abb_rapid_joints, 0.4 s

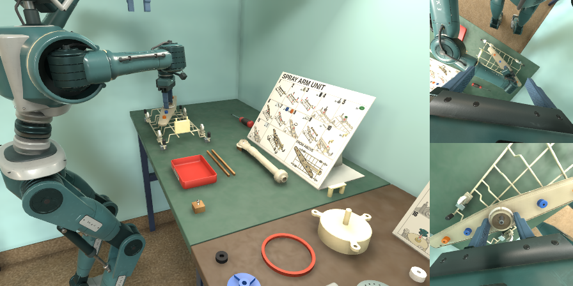R joints 91 0 -97 68 -87 83 116, 491 61 102, 0 1 -100, -75 -66 -1, 52. L joints 141 3 -93 65 -42 111 -109, 351 -27 493, 0 2 -100, -1 100 2, 110. Torso joints 388. Base. Camera -128 -1009 466, 58 70 -42, 77 -64 0
T_ROB_R: MoveAbsJ [90.6,0.1,-97.4,68.4,-86.8,83.0,116.5], vmax, fine, tool0;
T_ROB_R: g_MoveTo 51.5;
T_ROB_L: MoveAbsJ [141.4,3.1,-92.6,65.3,-41.7,110.8,-109.3], vmax, fine, tool0;
T_ROB_L: g_MoveTo 110.0;
Set_torso [387.6];
Set_base [0.0,0.0,0.0];

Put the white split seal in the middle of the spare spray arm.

T_ROB_R: MoveAbsJ [90.5,0.2,-97.4,68.4,-86.8,82.9,116.4], vmax, fine, tool0;
T_ROB_R: g_MoveTo 65.5;
T_ROB_L: MoveAbsJ [141.4,3.0,-92.6,65.2,-41.7,110.8,-109.4], vmax, fine, tool0;
Set_base [0.1,0.0,0.0];
